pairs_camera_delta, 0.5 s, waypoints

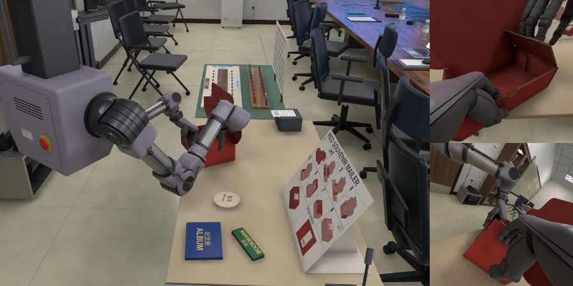R 5 1 1625, -11 77 63, -44 -60 66, 51, tips 15 13 124, 23 79 126, 5 80 126, -14 81 121, -35 81 110. L -110 20 1769, -1 100 2, -95 0 -31, 0, tips 15 -38 124, 21 -51 125, 5 -50 125, -11 -48 121, -28 -49 109. Base. Camera 1664, 1 -88 -47

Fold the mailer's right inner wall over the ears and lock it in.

R: position x=-13 y=+6 z=+29 rotation rx=-1.9 ry=+0.1 rz=-1.3 grip=+4 thumb thumb_x=+0 thumb_y=+0 thumb_z=+0 index index_x=+0 index_y=+2 index_z=+0 middle middle_x=+0 middle_y=+4 middle_z=+0 ring ring_x=+0 ring_y=+0 ring_z=+0 little little_x=+0 little_y=+0 little_z=+0 | L: position x=-3 y=+6 z=+1 rotation rx=-0.2 ry=-0.2 rz=+0.4 thumb thumb_x=+5 thumb_y=-39 thumb_z=-22 index index_x=-2 index_y=+22 index_z=-11 middle middle_x=+0 middle_y=+6 middle_z=-3 ring ring_x=+1 ring_y=+7 ring_z=-4 little little_x=+0 little_y=+0 little_z=+0 | base forward=+0 left=+0 turn_left=+0.0
